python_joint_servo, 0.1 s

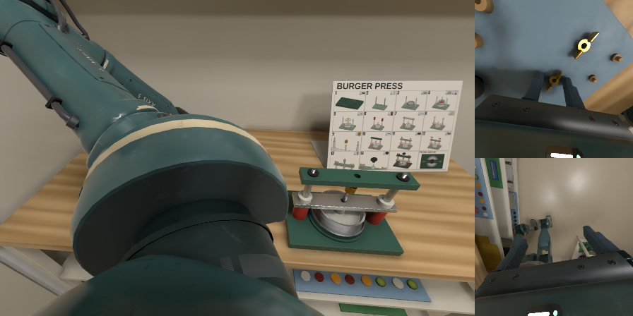R joints -9 120 31 128 -55 86 -132, 307 -281 263, 0 0 -100, 0 -100 0, 110. L joints 48 138 -102 122 -81 39 -24, 53 549 26, 0 1 -100, 1 -100 0, 39. Torso joints 425. Base. Head 72 39. Camera 55 82 483, 23 74 -64, 95 -30 0
right.servo_j([-0.155, 2.096, 0.537, 2.237, -0.953, 1.502, -2.311])
right.gripper.move(0.110)
left.servo_j([0.838, 2.417, -1.789, 2.132, -1.408, 0.689, -0.414])
left.gripper.move(0.039)
torso.move(0.425)
base.move(0.000, 0.000, 0.000)
head.move(1.263, 0.688)

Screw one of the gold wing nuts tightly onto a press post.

left.servo_j([0.836, 2.407, -1.797, 2.130, -1.418, 0.679, -0.403])
